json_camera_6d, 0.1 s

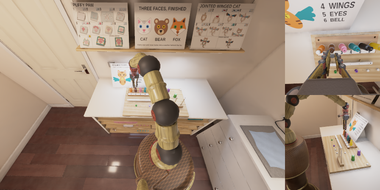R -80 -109 1060, 0 61 79, 100 2 -2, 16. Base. Camera 1812, 0 -60 -80
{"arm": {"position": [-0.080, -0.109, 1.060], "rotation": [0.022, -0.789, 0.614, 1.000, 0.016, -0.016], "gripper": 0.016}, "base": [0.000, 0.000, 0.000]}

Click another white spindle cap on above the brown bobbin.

{"arm": {"position": [-0.080, -0.113, 1.067], "rotation": [0.023, -0.793, 0.609, 1.000, 0.017, -0.015], "gripper": 0.000}, "base": [0.000, 0.000, 0.000]}
